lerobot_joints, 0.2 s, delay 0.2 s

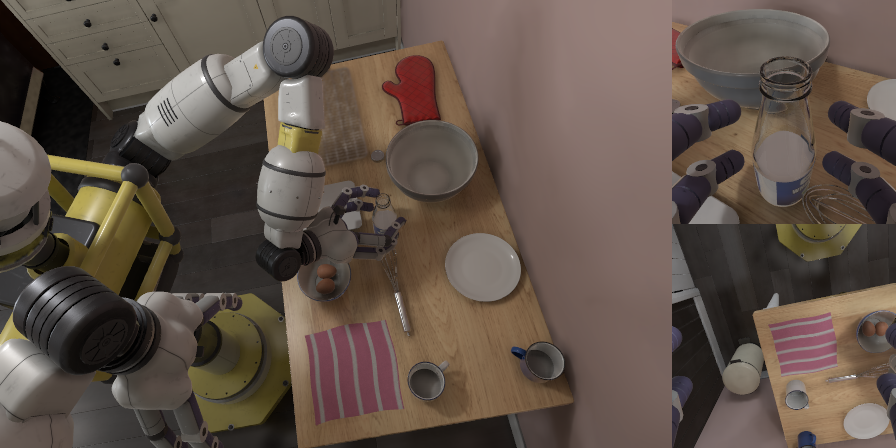R joints 145 28 -99 99 -40 99 149, 468 -130 1255, 0 0 -100, -21 98 0, 202, tips 29 -117 235, 29 116 235, -29 116 235, -29 -116 235. L joints 120 23 -133 132 -118 108 65, 636 394 875, 58 69 -43, 76 -65 0, 87, tips 29 57 234, 29 -56 234, -29 -56 234, -29 56 234. Torso joints 491. Camera 814 -168 2014, -23 40 -89, 96 25 -14
{"right_j1.pos": 145.0, "right_j2.pos": 27.6, "right_j3.pos": -99.4, "right_j4.pos": 98.9, "right_j5.pos": -40.1, "right_j6.pos": 99.2, "right_j7.pos": 149.2, "right_grip.pos": 100, "right_thumb_x.pos": 29.5, "right_thumb_y.pos": -116.6, "right_thumb_z.pos": 234.6, "right_index_x.pos": 29.5, "right_index_y.pos": 116.4, "right_index_z.pos": 234.7, "right_middle_x.pos": -29.5, "right_middle_y.pos": 116.4, "right_middle_z.pos": 234.7, "right_ring_x.pos": -29.5, "right_ring_y.pos": -116.4, "right_ring_z.pos": 234.7, "left_j1.pos": 119.8, "left_j2.pos": 22.5, "left_j3.pos": -133.1, "left_j4.pos": 132.0, "left_j5.pos": -118.0, "left_j6.pos": 107.7, "left_j7.pos": 64.6, "left_grip.pos": 43, "left_thumb_x.pos": 29.5, "left_thumb_y.pos": 56.6, "left_thumb_z.pos": 234.1, "left_index_x.pos": 29.5, "left_index_y.pos": -56.2, "left_index_z.pos": 234.2, "left_middle_x.pos": -29.5, "left_middle_y.pos": -56.2, "left_middle_z.pos": 234.2, "left_ring_x.pos": -29.5, "left_ring_y.pos": 56.0, "left_ring_z.pos": 234.2, "t1.pos": 491.1}

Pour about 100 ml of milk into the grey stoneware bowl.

{"right_j1.pos": 144.9, "right_j2.pos": 27.6, "right_j3.pos": -99.4, "right_j4.pos": 98.9, "right_j5.pos": -40.1, "right_j6.pos": 99.2, "right_j7.pos": 149.2, "right_grip.pos": 100, "right_thumb_x.pos": 29.5, "right_thumb_y.pos": -116.6, "right_thumb_z.pos": 234.7, "right_index_x.pos": 29.5, "right_index_y.pos": 116.3, "right_index_z.pos": 234.7, "right_middle_x.pos": -29.5, "right_middle_y.pos": 116.3, "right_middle_z.pos": 234.7, "right_ring_x.pos": -29.5, "right_ring_y.pos": -116.3, "right_ring_z.pos": 234.7, "left_j1.pos": 119.9, "left_j2.pos": 22.9, "left_j3.pos": -133.1, "left_j4.pos": 132.0, "left_j5.pos": -118.3, "left_j6.pos": 107.3, "left_j7.pos": 64.3, "left_grip.pos": 44, "left_thumb_x.pos": 29.5, "left_thumb_y.pos": 57.0, "left_thumb_z.pos": 233.9, "left_index_x.pos": 29.5, "left_index_y.pos": -57.1, "left_index_z.pos": 234.3, "left_middle_x.pos": -29.5, "left_middle_y.pos": -57.1, "left_middle_z.pos": 234.3, "left_ring_x.pos": -29.5, "left_ring_y.pos": 56.8, "left_ring_z.pos": 234.2, "t1.pos": 491.2}
